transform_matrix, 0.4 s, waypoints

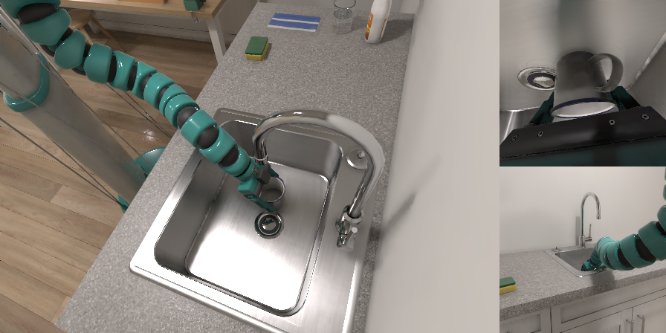R 474 -679 47, 41 -40 -82, 69 72 0, 87. Camera 349 -1030 813, 11 53 -84, 91 -40 -13
matrix: -0.591 0.693 0.413 0.474 0.568 0.721 -0.398 -0.679 -0.573 0.000 -0.819 0.047; gripper: 0.087

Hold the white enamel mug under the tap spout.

matrix: -0.585 0.703 0.404 0.471 0.577 0.711 -0.402 -0.688 -0.570 -0.002 -0.821 0.061; gripper: 0.076
